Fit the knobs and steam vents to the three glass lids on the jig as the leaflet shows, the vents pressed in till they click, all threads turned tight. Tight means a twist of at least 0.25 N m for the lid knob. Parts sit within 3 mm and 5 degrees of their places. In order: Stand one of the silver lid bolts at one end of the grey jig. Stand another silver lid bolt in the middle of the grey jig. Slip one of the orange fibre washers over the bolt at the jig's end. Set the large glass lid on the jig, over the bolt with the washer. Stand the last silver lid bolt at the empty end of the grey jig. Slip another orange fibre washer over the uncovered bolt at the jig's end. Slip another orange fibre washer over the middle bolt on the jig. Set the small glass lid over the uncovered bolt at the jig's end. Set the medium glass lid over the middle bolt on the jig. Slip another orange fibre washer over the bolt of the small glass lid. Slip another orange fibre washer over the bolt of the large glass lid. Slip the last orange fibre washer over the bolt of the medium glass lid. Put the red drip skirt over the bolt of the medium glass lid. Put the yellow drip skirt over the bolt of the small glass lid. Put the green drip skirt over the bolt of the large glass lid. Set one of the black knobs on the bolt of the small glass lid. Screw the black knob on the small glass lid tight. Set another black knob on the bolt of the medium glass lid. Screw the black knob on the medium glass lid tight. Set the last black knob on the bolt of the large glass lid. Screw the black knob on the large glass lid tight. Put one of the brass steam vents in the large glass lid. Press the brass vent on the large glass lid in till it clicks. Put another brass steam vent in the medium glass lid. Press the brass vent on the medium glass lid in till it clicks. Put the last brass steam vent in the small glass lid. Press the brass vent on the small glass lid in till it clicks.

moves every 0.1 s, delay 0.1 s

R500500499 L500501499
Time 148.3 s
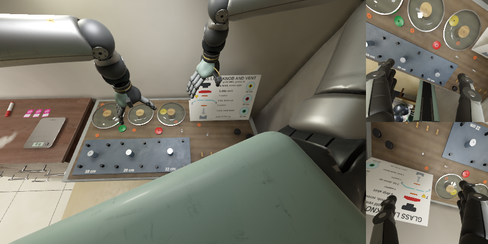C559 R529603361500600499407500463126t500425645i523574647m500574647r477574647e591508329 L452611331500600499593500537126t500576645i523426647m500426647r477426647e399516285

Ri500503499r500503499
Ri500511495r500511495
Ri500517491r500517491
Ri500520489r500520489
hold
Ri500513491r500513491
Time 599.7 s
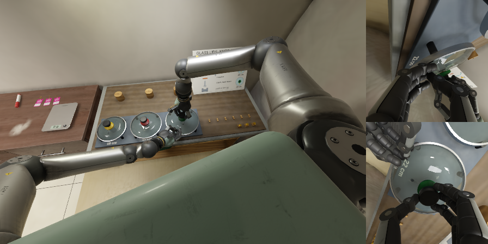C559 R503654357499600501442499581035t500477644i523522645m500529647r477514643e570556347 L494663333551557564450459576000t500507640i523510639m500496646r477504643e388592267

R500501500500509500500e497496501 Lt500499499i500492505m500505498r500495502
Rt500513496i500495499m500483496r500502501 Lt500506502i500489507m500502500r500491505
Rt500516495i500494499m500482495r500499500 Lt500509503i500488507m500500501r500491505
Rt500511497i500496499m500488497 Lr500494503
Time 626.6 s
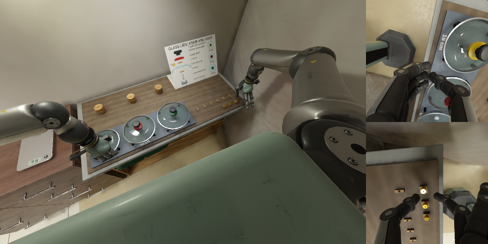C559 R604665400500600498542498409028t500476645i523602629m500522647r477602629e599557335 L416644296500600500445500583000t500513643i523498646m500495647r477498646e365544253

R499500498 Lt500480489i500511494m500512494r500510494
Lt500488494i500504498m500510496r500504498
Lt500497498i500497501m500507497r500497501
Lt500504501i500492504m500504499r500492504
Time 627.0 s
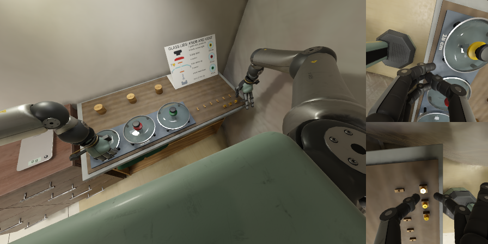C559 R604665400500600498543498409028t500476645i523602629m500522647r477602629e600557335 L416644296500600500445500583000t500505640i523508641m500494647r477508641e365544253

Lt500509503i500490505m500501500r500491505
R500502499
R499506500 Li500496502
R498510501 Lt500495498i500503499m500505498r500502499
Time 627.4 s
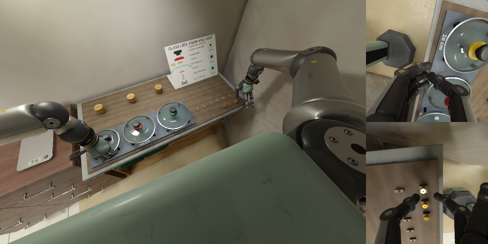C559 R604666400500600499542498409028t500476645i523602629m500522647r477602629e599557335 L416644296500600500445500583000t500511642i523499645m500495647r477499645e365544253

R496514501 Lt500484493i500508496m500510496r500508496
R497515501 Lt500478489i500511494m500513494r500511494
R497512501 Lt500483492i500508496m500511495r500508496
R499509500 Lt500492496i500501500m500508496r500501500
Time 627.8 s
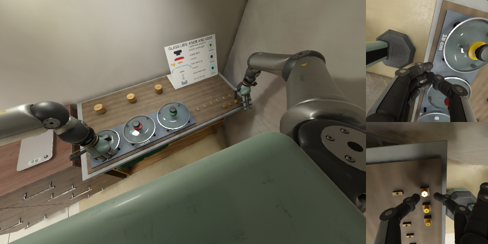C559 R603671401500600498543498410028t500476645i523602629m500522647r477602629e596561337 L416644296500600500445500583000t500507641i523504643m500495647r477504643e365544253

Lt500501500i500495503m500506498r500494503
Lt500507502i500491504m500503499r500491504
Lt500509503i500491504m500501500r500491504
hold
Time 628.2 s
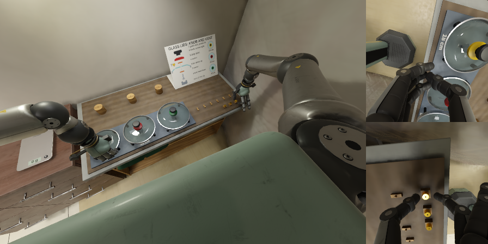C559 R603673401500600498543498410028t500476645i523602629m500522647r477602629e594563337 L416644296500600500445500583000t500508641i523504643m500494647r477503643e365544253

Lt500501500i500498501m500502499r500499501
Lt500489495i500505497m500508496r500505497
Lt500480489i500511494m500513493r500511494
Lt500480490m500512494
